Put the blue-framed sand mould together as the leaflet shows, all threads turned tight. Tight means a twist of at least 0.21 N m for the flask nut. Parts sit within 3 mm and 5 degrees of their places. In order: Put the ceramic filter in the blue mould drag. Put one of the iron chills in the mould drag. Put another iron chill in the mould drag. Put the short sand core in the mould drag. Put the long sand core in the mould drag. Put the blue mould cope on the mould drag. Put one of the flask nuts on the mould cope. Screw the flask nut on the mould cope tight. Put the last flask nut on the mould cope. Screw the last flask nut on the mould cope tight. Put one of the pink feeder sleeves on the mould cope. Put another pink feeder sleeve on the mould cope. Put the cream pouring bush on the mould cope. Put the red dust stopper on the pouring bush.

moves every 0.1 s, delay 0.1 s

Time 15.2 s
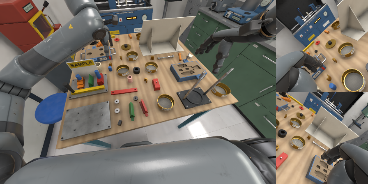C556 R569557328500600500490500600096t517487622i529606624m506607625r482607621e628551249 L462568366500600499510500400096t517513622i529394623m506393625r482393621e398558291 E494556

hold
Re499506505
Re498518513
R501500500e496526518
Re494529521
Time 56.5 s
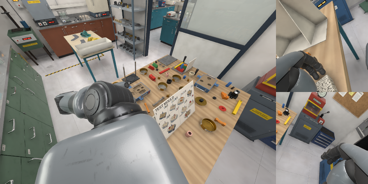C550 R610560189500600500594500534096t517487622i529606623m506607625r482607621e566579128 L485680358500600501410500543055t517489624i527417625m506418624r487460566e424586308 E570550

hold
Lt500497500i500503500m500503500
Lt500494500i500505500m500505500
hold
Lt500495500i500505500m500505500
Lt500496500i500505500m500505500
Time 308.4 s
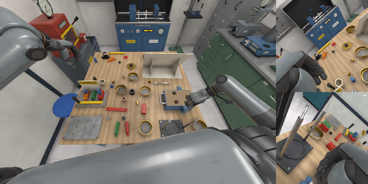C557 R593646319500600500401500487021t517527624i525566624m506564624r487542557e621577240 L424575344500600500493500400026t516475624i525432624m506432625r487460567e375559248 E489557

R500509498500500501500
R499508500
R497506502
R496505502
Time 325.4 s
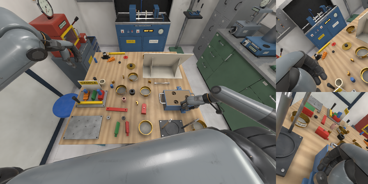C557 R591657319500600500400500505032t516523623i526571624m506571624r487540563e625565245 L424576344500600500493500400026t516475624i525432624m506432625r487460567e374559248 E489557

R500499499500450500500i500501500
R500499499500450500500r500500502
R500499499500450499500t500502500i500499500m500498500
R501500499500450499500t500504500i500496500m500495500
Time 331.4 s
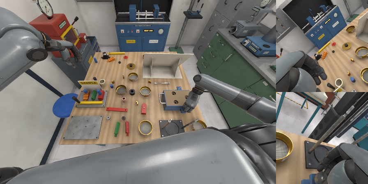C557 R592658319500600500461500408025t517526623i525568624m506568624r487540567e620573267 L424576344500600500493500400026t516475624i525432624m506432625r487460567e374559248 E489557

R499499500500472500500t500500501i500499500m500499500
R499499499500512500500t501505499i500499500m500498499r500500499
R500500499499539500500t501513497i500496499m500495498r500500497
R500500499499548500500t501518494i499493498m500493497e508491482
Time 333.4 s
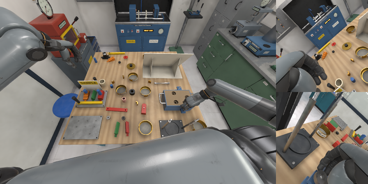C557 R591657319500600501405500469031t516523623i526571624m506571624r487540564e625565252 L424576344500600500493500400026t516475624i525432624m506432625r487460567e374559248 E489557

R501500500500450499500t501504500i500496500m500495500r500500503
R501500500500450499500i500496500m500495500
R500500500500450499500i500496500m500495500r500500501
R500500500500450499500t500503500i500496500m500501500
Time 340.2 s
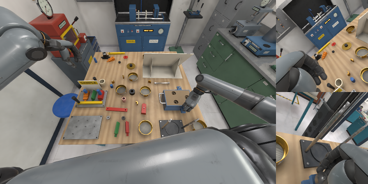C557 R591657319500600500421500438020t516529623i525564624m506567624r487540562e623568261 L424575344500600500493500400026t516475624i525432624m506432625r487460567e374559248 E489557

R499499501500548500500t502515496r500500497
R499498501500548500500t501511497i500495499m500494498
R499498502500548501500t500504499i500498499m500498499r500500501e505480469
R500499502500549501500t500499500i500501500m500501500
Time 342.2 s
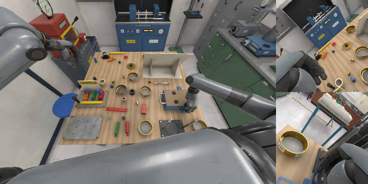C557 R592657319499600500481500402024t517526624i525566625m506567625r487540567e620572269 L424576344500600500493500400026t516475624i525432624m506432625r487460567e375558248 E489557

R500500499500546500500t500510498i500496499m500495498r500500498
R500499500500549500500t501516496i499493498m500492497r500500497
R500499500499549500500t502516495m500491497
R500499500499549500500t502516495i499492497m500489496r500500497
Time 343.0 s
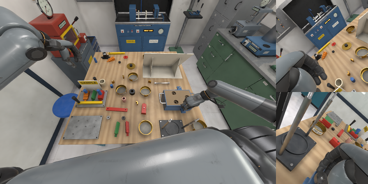C557 R591658319500600500400500498020t517528623i525565624m506566625r487540561e625563251 L424575344500600500493500400026t516475624i525432624m506432625r487460567e375559248 E489557

R501499502500549500500t500499500i500501500m500501500e503471478
R500499502500546500500t499498500i500501500m500501500
R499500501500528500500t500497500i500501500m500502500
R500500501501510500500t500495500i500504500m500505500r500500501
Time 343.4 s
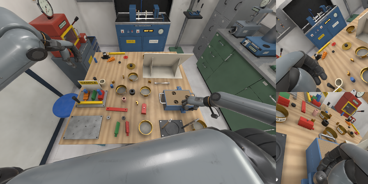C557 R591657319500600499421500561025t516526623i525568625m506569625r487540563e627551243 L424576344500600500493500400026t516475624i525432624m506432625r487460567e375559248 E489557

Rt500495500i501505500m500504500r500500502
Rr500500502
R500500499500496500500t500498500r500500502
R500500499500479500500
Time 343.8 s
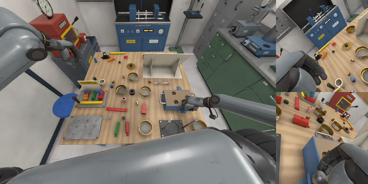C557 R591657319500600500423500563035t516522623i526573625m506573625r487540565e627548243 L424576344500600500493500400026t516475624i525432624m506432625r487460567e374559248 E489557

R500500500500461500500r500500501e498535504
R499500500500452500500
R500500501500450500500
R500501501500451500500e496518532
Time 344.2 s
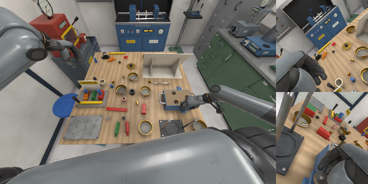C557 R591658319500600501400500503035t516521623i526573625m506573625r487540566e626562248 L424576344500600500493500400026t516475624i525432624m506432625r487460567e374559248 E489557

R500500500500451500500
R500499499500450500500
R500500499500451499500t500502500i500497500m500496499
R501500499500451499500t500504500i500495500m500494499
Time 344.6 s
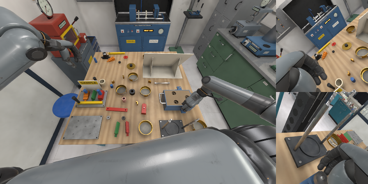C557 R591658319499600501424500435034t516521623i526573625m506572625r487540566e623569262 L424575344500600500493500400026t516475624i525432624m506432625r487460567e375559248 E489557

R501500500500450499500
R501500500500450499500t500504500i500495500m500496500
R500500500500458499500t500503500i500496500m500497500
R500500500500492500500t500500501
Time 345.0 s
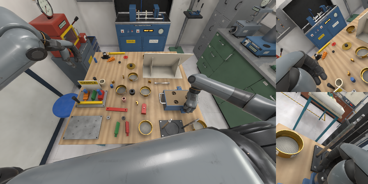C557 R592657319500600500484500401025t517525623i525566625m506567624r487540566e620572270 L424576344500600500493500400026t516475624i525432624m506432625r487460567e375558248 E489557

R500500499499528500500t501505499i500498499m500498499
R500500499499546500500t501512497i500495498m500496498r500500497
R500499500500549500500t502518495i499493498m500493498e508489481
R500499500500549500500m500493497r500500497
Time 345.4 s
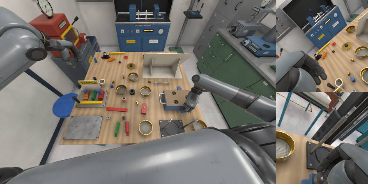C557 R591658319500600500435500424021t516528623i525565624m506566624r487540564e622570264 L424576344500600500493500400026t516475624i525432624m506432625r487460567e374559248 E489557

R500499500500549500500t502516495i499492498m500491497r500500497
R499499500500549500500t502515496i499491498m500490497r500500497
R499499501500549500500t501512497i499493498m500492498r500500498e507481471
R500499501500549501500t500504499i500498499m500498499r500500501
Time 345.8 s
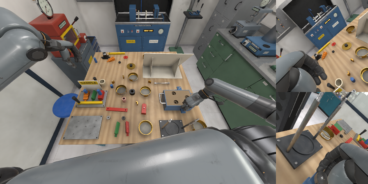C557 R591658319500600499401500488020t517528623i525564624m506566624r487540561e625563252 L424576344500600500493500400026t516475624i525432624m506432625r487460567e375559248 E489557

R501499502500549501500t499500500i500501500m500501500r500500502
R501499502500548500500t500499500i500502500m500502500e503472479
R500499502500542499500t500498500i500502500m500502500
R500500501501508500500t500497500i500501500m500502500
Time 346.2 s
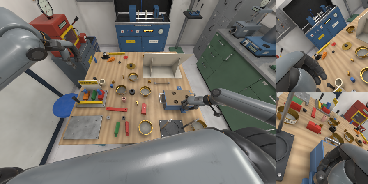C557 R591658319500600499413500550025t516527623i525568625m506568625r487540563e627555244 L424576345500600500493500400026t516475624i525432624m506432625r487460567e375559249 E489557

R500501500501471500500t500496500i500502500m500503500e498524505
R500501500501454500500i500503500
R500500500500450500500m500502500r500500502
R500500500500450501500t500498500i500502500r500500503
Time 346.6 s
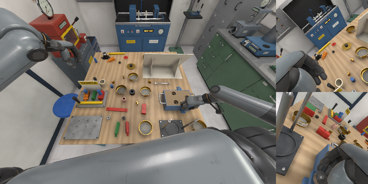C557 R591658319500600500400500503031t516523623i526571625m506571625r487540563e625562248 L424576344500600500493500400026t516475624i525432624m506432625r487460567e374559248 E489557

R500499500500450500500m500501500
R499499499500450500500i500501500r500500502
R500500499500450500500t500503500i500497500m500497500
R501500499500450499500t500504500i500495500m500495500
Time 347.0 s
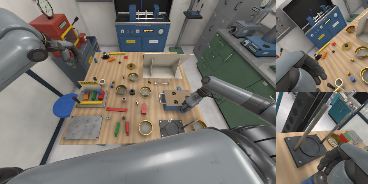C557 R592658319499600501418500443034t516522623i526572625m506572625r487540566e624568258 L424576344500600500493500400026t516475624i525432624m506432625r487460567e375559248 E489557

R501500500500450499500m500495500
R500500500500450499500t500503500i500495500m500495500
R500500500500457499500t500503500m500499500
R499500500499491500500t500499500i500501500m500499500
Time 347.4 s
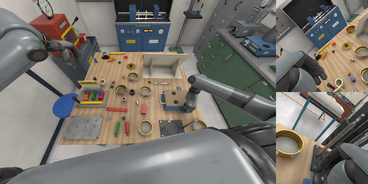C557 R592658319500600501484501401024t517526623i525566625m506567625r487540566e620573270 L424576344500600500493500400026t516475624i525432624m506432625r487460567e375559248 E489557

R499500499499528500500t500506499i500498499m500497498r500500499e504496493
R500500499500546500500t501512497i500494498m500493497r500500497
R501499499500549500500t502517496i499492498m500492497
R500499500499549500500m500491497r500500497
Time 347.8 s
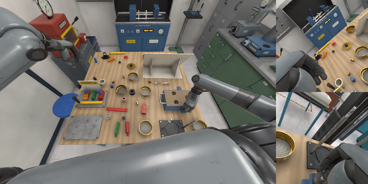C557 R591658319500600500435500424021t516528623i525565624m506566624r487540564e622570264 L424576344500600500493500400026t516475624i525432624m506432625r487460567e374559248 E489557

R500499500499549501500t502516496i499492498m500490497r500500497
R500498500500549501500r500500497e509480471
R500499501500549500500t502512497i499494499m500492498
R500499501500549500500t501504499i500498499m500497499r500500501
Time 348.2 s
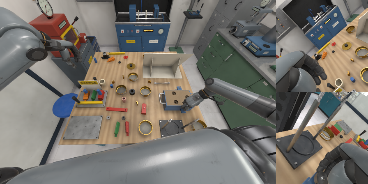C557 R591658319500600499401500488020t517528623i525565624m506566625r487540561e626563252 L424576344500600500493500400026t516475624i525432624m506432625r487460567e375559248 E489557

R500499501500550500500t500499500i500501500m500501500r500500502
R500499501500550500500t499499500i500501500e503470479
R501499502500542500500t499498500i500501500m500502499
R500500501501507500500t500497500i500502500m500502499
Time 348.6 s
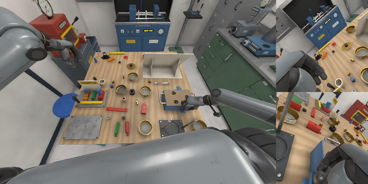C557 R591657319500600499417500555025t516526623i525568625m506568625r487540562e627551244 L424575345500600500493500400026t516475624i525432624m506432625r487460567e375559249 E489557

R500500501501471500500t500495500i500504500m500504500r500500501
R501501500501454500500i500505499m500504500r500500502e498528516
R501501500500451500500i500503500r500500503
R500500500500450500500t500498500r500500503
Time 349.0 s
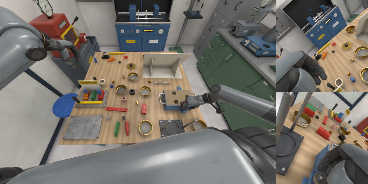C557 R591657319500600501400500503034t516522623i526572624m506572624r487540564e626560249 L424575344500600500493500400026t516475624i525432624m506432625r487460567e374558248 E489557

R499499499500450500500
R500499498500450500500
R501499499500450499500t500503500i500497500m500498500
R501500500500451499500t500505500i500495500m500496500
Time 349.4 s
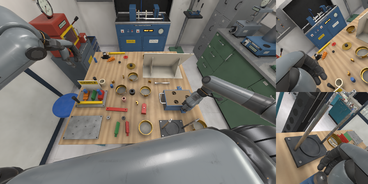C557 R592657319499600501418500442035t516521623i526572625m506573624r487540566e624567258 L424575344500600500493500400026t516475624i525432624m506432625r487460567e375558248 E489557

R501501500500451499500i500495500m500496500
R500500499500450499500t500504500i500495500m500496500
R500499499499457499500t500503500m500496500
R500499499499491499500t500499500i500499500m500499500
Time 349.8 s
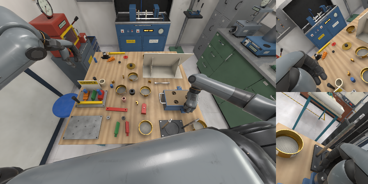C557 R592657319499600501477501403025t517526623i525566625m506568624r487540566e620571268 L424575344500600500493500400026t516475624i525432624m506432625r487460567e374558248 E489557

R499500499500528500500t500504499i500498499m500499499e503495494
R500500499500545500500t501511497i500495498m500497498r500500497
R501499499499549500500t502517496i499492498m500494498
R500499500499549501500t502516496m500493498r500500497
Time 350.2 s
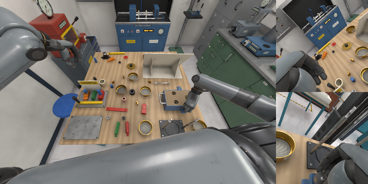C557 R591658319500600500434500425021t516528623i525565624m506567624r487540564e622570264 L424576344500600500493500400026t516475624i525432624m506432625r487460567e374559248 E489557

R499499500500549501500t502516496i499492498m500492498r500500497
R499499500500549500500i499491497m500491497r500500497e509480470
R499499500500549500500t501511497i499493498m500493498r500500498
R500499501500548500500t501504499i500498499m500498499r500500501
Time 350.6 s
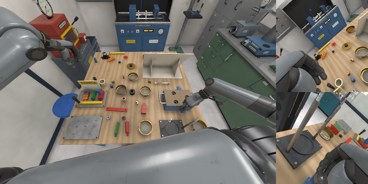C557 R591658319500600500402500480020t516529623i525565624m506567624r487540561e625564255 L424575344500600500493500400026t516475624i525432624m506432625r487460567e375558248 E489557

R500499502500548500500t500499500i500501500m500501500r500500502e504476472
R500500502500548500500t500499500i500501500m500502500
R500500502500545500500t500498500i500502500m500502500e502464494 Le500499500
R500500501501529501500t500498500i500502500m500502500
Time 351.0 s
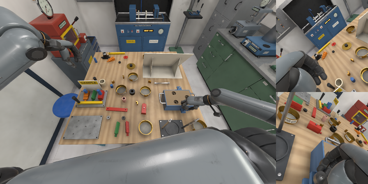C557 R591657319501600499417501556025t517527623i525568625m506569624r487540563e627550244 L424575345500600500493500400026t516475624i525432624m506432625r487460567e375558249 E489557

Rt500496500i500503500m500504500
Ri500503500m500502500
R500500500500500500500i500502500
Rt500498500i500502500r500500502
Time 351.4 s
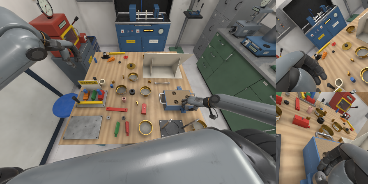C557 R591657319500600500423499564032t517523623i526571625m506572624r487540563e627547244 L424576344500600500493500400026t516475624i525432624m506432625r487460567e374558248 E489557

Rm500501500r500500503
R500500500500497500500t500498500r500500503
R501500500500480499500e499522496
R501500500500461499500r500500501
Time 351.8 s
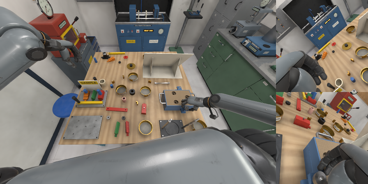C557 R592658319500600500420500559034t517522623i526572625m506573624r487540566e627548244 L424576344500600500493500400026t516475624i525432624m506432625r487460567e375558248 E489557

R500500500500452500500e498530516
R500500500500450501500
R500499501500451500500
R500499500500451500500
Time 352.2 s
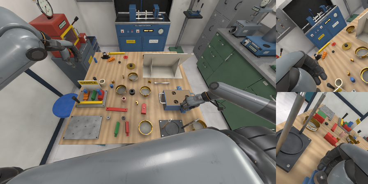C557 R591657319500600501401500485035t517521623i526572625m506573624r487540566e625563252 L424575344500600500493500400026t516475624i525432624m506432625r487460567e374558248 E489557

R500500499500450500500
R501500499500450499500t500502500i500497500m500498500
R501500500500451499500t500504500i500495500m500495500
R501500500500451499500i500495500
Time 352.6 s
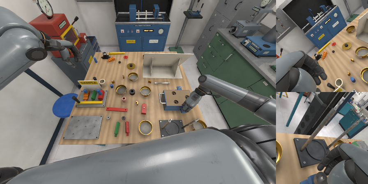C557 R592657319499600501431500428033t517522623i526571625m506572624r487540566e623569262 L424575344500600500493500400026t516475624i525432624m506432625r487460567e375558248 E489557

R501500500500451499500t500503500i500495500m500495500
R500500500500458499500t500503500m500496500
R500500500500492499500t500500501
R500500499500528500500t501505499i500497499m500498499e504494493
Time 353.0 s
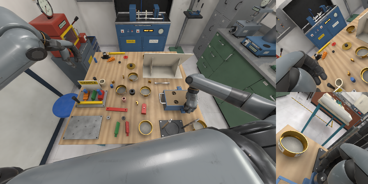C557 R592657319500600500481500402025t517525623i525566625m506566625r487540566e620572270 L424576344500600500493500400026t516475624i525432624m506432625r487460567e375558248 E489557

R501500499500546500500t501512497i500494498m500496498r500500497
R501499500499549500500t502518495i499492497m500494497
R500499500499549501500t501515496m500493497r500500497
R499499501500549500500t502515496i499492498m500491497r500500497
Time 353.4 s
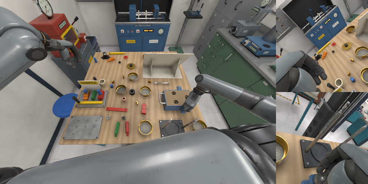C557 R591658319500600500422499438020t516528623i525564624m506566624r487540563e623568262 L424575344500600500493500400026t516475624i525432624m506432625r487460567e374558248 E489557

R499498501500549500500r500500497
R499498501500550500500t501511498i499494499m500493498r500500498e507479471
R500499502500549500500t500504499i500498499m500498499r500500501
R500499502501549500500t499500500i500501500m500501500r500500502
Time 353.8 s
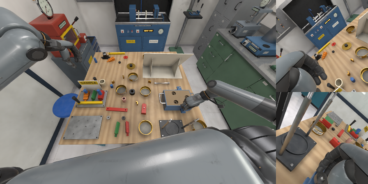C557 R591658319500600499400500507021t517528623i525565624m506566624r487540561e626560249 L424576345500600500493500400026t516475624i525432624m506432625r487460567e375559248 E489557

R501499502501549500500t500499500m500502500e503471480
R501499502500542500500t500498500i500501500m500502500
R500500501500508500500t500497499i500501499m500502499
R500501501501471500500t500496499i500502499m500503499e499523502
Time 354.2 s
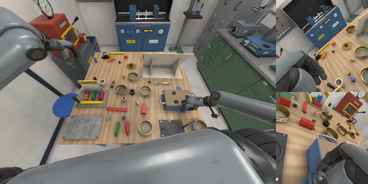C557 R592657319500600499417501556025t517526623i525568625m506569624r487540563e627550244 L424575345500600500493500400026t516475624i525432624m506432625r487460567e375558249 E489557

R501501501501454501500t500497500i500502499m500502500
R501500500500450501500i500502500
R499500499500449500500i500502501r500500501
R499500499500450500500
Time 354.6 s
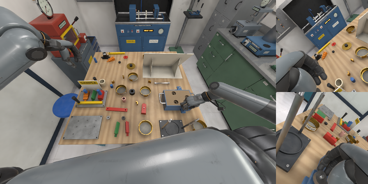C557 R591658319500600501401500485032t517523623i526570624m506571624r487540563e625563252 L424575344500600500493500400026t516475624i525432624m506432625r487460567e374558248 E489557

R499500499500450500500m500501500r500500501e493514532
R500500499500450499500t500502500i500498500m500498500r500500503
R501500500500450499500t500504501i500495500m500496501r500500503
R501500500500450500500
